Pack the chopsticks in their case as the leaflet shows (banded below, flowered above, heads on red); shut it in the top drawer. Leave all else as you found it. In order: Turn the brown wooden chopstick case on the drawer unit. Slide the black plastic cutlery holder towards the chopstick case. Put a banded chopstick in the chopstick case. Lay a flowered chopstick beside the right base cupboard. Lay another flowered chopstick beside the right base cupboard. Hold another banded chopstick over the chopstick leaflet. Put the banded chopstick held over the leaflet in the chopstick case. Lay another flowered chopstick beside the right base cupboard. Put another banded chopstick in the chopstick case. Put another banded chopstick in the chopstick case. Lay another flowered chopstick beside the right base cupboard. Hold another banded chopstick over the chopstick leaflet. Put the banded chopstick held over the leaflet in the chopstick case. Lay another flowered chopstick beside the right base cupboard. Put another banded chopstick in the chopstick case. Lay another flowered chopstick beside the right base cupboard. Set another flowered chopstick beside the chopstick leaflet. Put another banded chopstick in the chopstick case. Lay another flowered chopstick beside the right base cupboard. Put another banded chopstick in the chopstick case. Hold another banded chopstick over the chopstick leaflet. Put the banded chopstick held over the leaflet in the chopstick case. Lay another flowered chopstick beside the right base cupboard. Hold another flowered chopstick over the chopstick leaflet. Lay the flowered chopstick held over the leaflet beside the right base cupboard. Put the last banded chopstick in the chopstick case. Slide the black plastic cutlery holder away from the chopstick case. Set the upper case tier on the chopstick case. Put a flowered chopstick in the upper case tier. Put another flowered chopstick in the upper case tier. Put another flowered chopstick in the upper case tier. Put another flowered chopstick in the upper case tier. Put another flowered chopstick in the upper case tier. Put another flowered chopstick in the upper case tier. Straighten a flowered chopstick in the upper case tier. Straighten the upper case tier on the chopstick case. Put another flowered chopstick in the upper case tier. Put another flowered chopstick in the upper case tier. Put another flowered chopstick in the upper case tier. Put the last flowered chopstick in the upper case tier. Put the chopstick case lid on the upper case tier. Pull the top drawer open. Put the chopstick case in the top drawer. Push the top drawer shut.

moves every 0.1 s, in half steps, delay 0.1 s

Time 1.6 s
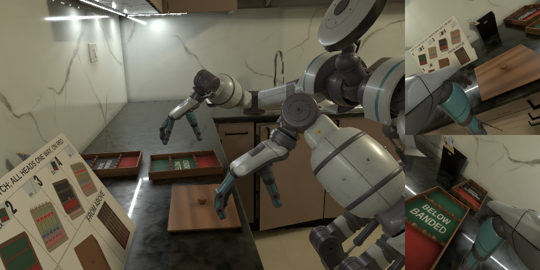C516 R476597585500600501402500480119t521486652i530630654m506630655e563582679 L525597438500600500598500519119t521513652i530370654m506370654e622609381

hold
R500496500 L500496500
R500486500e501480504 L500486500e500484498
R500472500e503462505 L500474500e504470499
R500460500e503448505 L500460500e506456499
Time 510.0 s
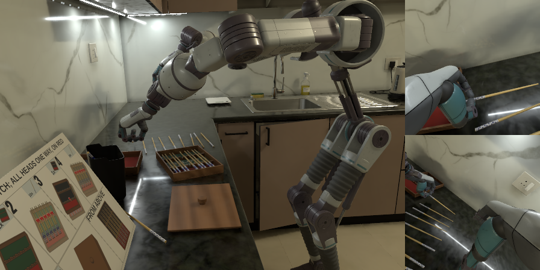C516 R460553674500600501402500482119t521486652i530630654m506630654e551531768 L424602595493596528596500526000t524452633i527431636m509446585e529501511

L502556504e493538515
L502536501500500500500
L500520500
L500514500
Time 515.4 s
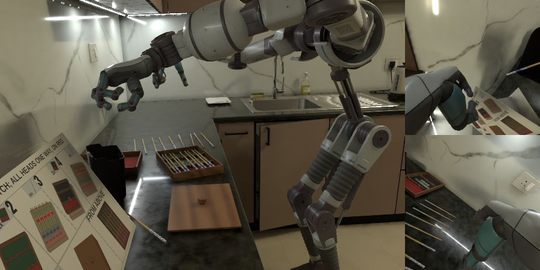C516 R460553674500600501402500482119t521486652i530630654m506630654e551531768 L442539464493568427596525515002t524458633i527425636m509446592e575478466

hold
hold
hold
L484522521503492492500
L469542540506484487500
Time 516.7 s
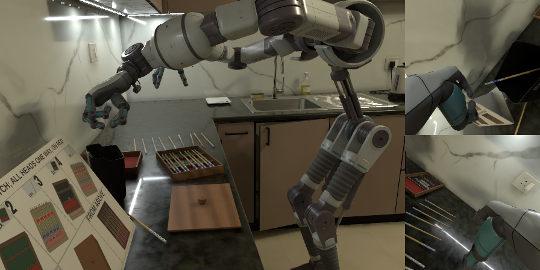C516 R460553674500600501402500482119t521486652i530630654m506630654e551531768 L433555479521572434594505534002t524458633i527425636m509446592e550482485

L498504503
hold
hold
hold
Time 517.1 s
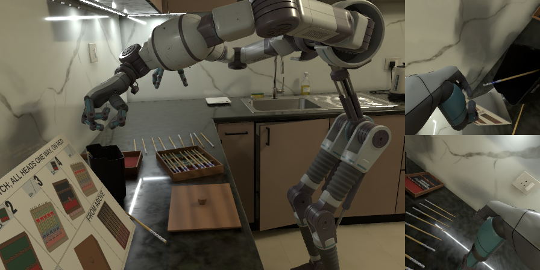C516 R460553674500600501402500482119t521486652i530630654m506630654e551531768 L432556480522572434593504535002t524458633i527425636m509446592e548483486

L497508501500514507500t500499500i500502499
L493516503497526515500t501497499i501504498m500500498
L494520501497532519500t500499500i500501499m500499501
L494520501499534521500i500500501e544508457
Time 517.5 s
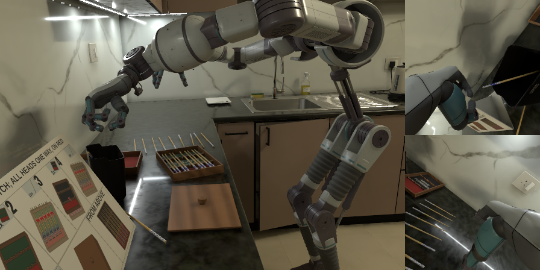C516 R460553674500600501402501482119t521486652i530630654m506630654e551531768 L431557480513572432596509527000t524457633i527427635m509446592e552484483

L493522500499534521500
L492522502498534522500i500499501
L492522502498534522500
L494522501499536521500
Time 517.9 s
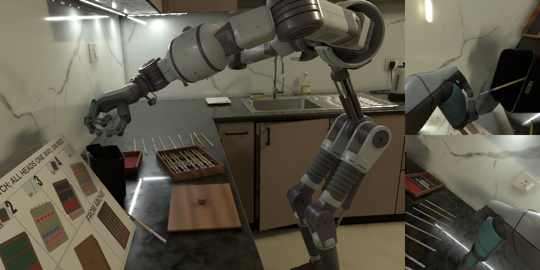C516 R460553674500600501402500482119t521486652i530630654m506630654e551531768 L428561481486571431597523504001t524457633i527427636m509445593e560487474

L493522500497536519500e543528466
L494522498499534521500e538534470
L491522499498534522500e540540471
L491526499498536522500
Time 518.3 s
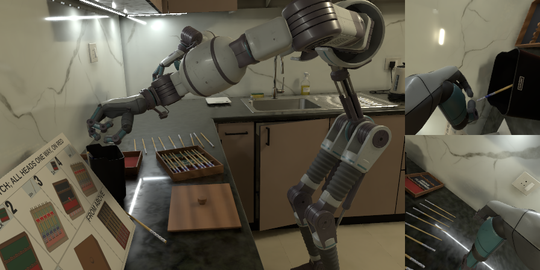C516 R460552674500600501402500482119t521486652i530630654m506630654e551531768 L425565481461566436591536481001t524457633i527426636m509445593e568492468

L491522499498536522500
L493522496497534519500
L492522495498530518500
L488522492497526515500
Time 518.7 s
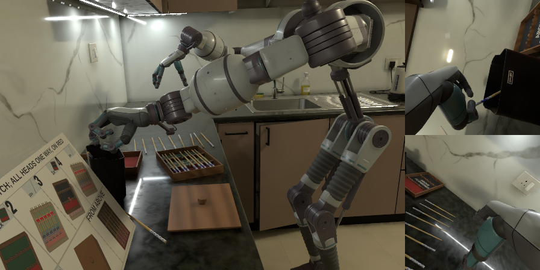C516 R460553674500600501402500482119t521486652i530630654m506630654e551531768 L422569482438557446578547460001t524457633i527426636m509445593e576503463

L484522487499516509500
L481520485
L480516487
L483516486
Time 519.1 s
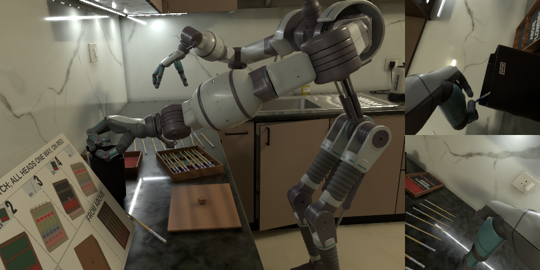C516 R460553674500600501402500482119t521486652i530630654m506630654e551531768 L419573480429553454570552451001t524457633i527426636m509445593e578512462

L489510491e491506506
Le496500502
hold
hold
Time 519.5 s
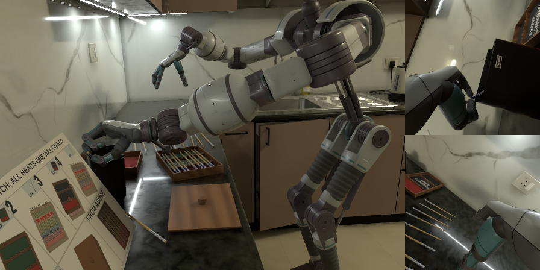C516 R460553674500600501402500482119t521486652i530630654m506630654e551531768 L416576478428553454570552451001t524457633i527426636m509445593e576514464

hold
hold
Lt500497500i500504499
Lt500495500i500505500
Li500505500
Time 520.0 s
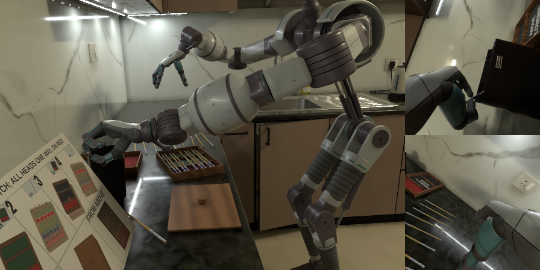C516 R460553674500600501402500482119t521486652i530630654m506630654e551531768 L417576478428552454570552451000t524457633i527427636m509445593e576514464

Lt500496500i500505500
Lt500500499i500501499m500500499
Lt501498498i501503497m500501496
hold
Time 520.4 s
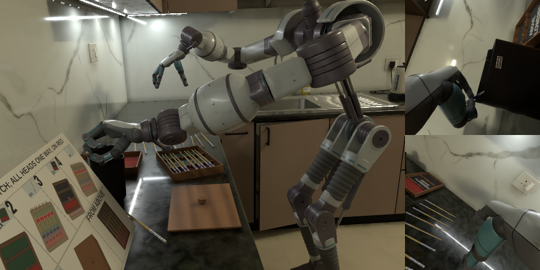C516 R460553674500600501402500482119t521486652i530630654m506630654e551531768 L417576478428552454570552451000t524453634i527431636m509445593e576514464

Lt501497499i501504499m500501496
Lm500500496
L500500500i500503499m500500496
Lm500500496
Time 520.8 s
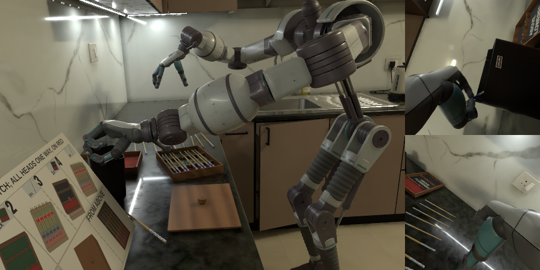C516 R460553674500600501402500482119t521486652i530630654m506630654e551531768 L417576478428552454570552451000t524453633i528432635m509446588e576514464

L499496494m500500496
L501488487
L502478478t501497499m500499497
L505472474500498500500
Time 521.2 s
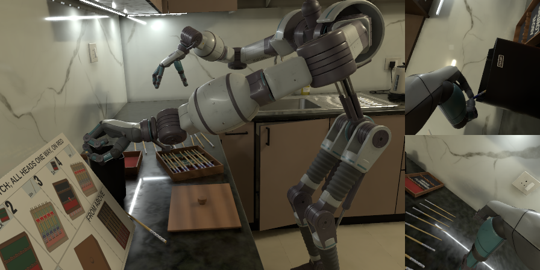C516 R460553674500600501402500482119t521486652i530630654m506630654e551531768 L416575477428552454570552451000t524454633i527432635m509446583e576513463

L508464465500494500500e514474490
L517450452500488500500e519460486
L519438441500484500500e524454485
L522436440500482500500e526454486
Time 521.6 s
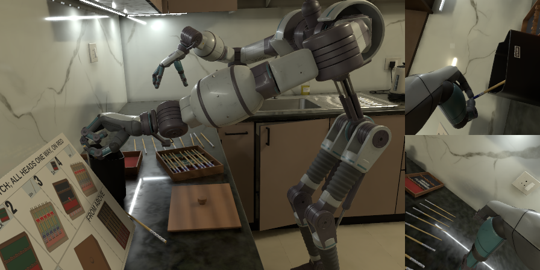C516 R460553674500600501402501482119t521486652i530630654m506630654e551531768 L418567469430552451572552454000t524453633i527432635m509445581e580509461

L523436439500482500500e525454487
L524432437500480500500
L523428439500480500500
L526430438500478500500
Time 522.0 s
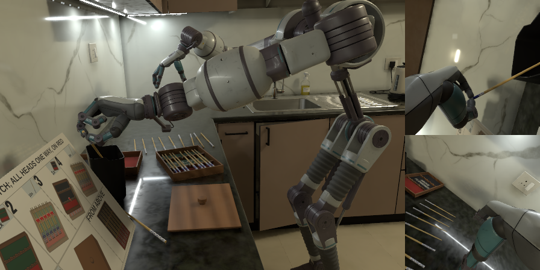C516 R460553674500600501402500482119t521486652i530630654m506630654e551531768 L423553456437552442577553463000t524453633i527432635m509445581e585499458

L521426438500482500500e522456493
L515426436500486500500
L509432439
L503444447501496498500
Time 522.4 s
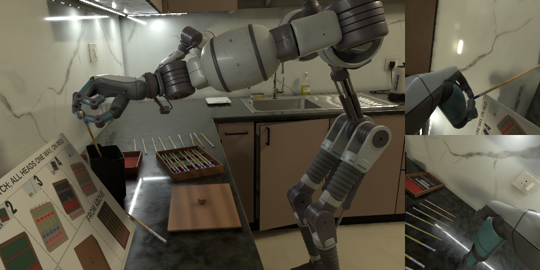C516 R460553674500600501402500482119t521486652i530630654m506630654e551531768 L428538443444552435581553473000t524453633i527432635m509445581e590491456

L500456460
L497468472
L499480480
L500488488
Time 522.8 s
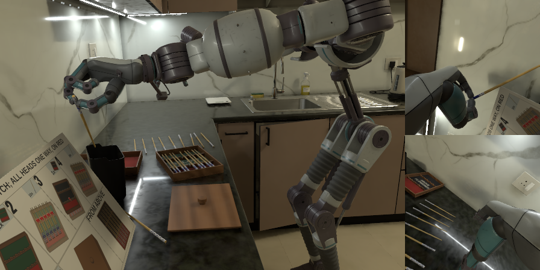C516 R460553674500600501402500482119t521486652i530630654m506630654e551531768 L429529434446553434581552475000t524453633i527432635m509445581e592488456

L500494493
hold
hold
hold
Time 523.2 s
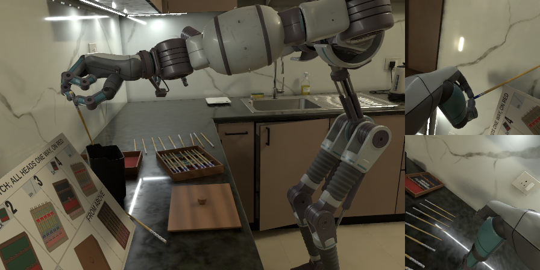C516 R460553674500600501402500482119t521486652i530630654m506630654e551531768 L428527432446553434581552475000t524453633i527432635m509445581e592487456

L522518533510498499500e515492495
L541534565520496499500
L552542581525496497500
L553546580527496496500
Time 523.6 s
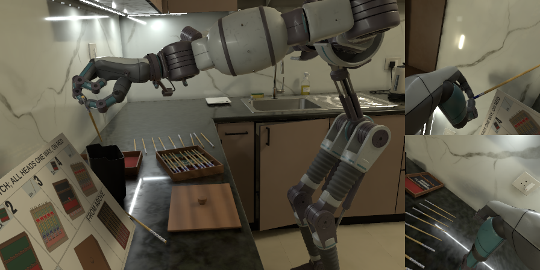C516 R460553674500600501402501482119t521486652i530630654m506630654e551530768 L434531441447558438582554481000t524453633i527432635m509445581e595486455

L550546578527494496500
L547548578526494493500e522504493
L547550578526494493500e515500495
L549550579524494492500
